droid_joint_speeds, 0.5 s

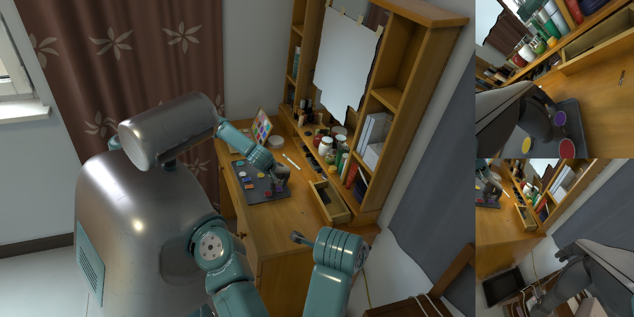R joints -40 66 110 134 102 -99 22, 332 -436 226, 0 0 -100, 100 0 0, 96, tips 15 -12 123, 21 106 124, 4 106 125. L joints 105 9 -94 97 49 -87 93, 577 -26 24, -1 0 -100, -100 -4 1, 22, tips 15 -21 124, 15 -72 125, 7 -44 74. Torso joints 120. Base. Camera -105 -576 877, 50 58 -64, 76 -65 0

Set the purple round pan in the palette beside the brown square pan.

[0.00, 0.00, 0.00, 0.00, 0.00, 0.00, 0.00, 0.00, 0.000, 0.000, 0.000, 0.000, 0.000, 0.000, 0.000, 0.000, 0.000, -0.02, 0.00, -0.01, -0.01, -0.02, 0.01, 0.01, 0.84, 0.000, -0.011, 0.000, 0.000, 0.010, 0.000, 0.000, 0.000, 0.000, 0.000, 0.000, 0.000, 0.000]
